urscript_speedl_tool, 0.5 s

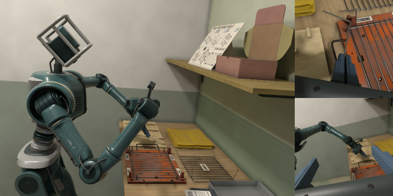R -7 249 1075, -14 9 99, 99 0 14, 110. L 55 588 1543, 60 78 -20, -33 1 -94, 2. Base. Camera 691, 2 21 98, 100 -9 0

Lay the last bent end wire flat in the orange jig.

speedl(in_tool([0.000, 0.000, 0.000, 0.00, 0.00, 0.00]), a=5) # right
rq_move(0) # right
speedl(in_tool([0.020, 0.077, 0.000, -0.46, 0.02, 0.54]), a=5) # left
rq_move(255) # left
set_base([0.000, 0.000, 0.000])
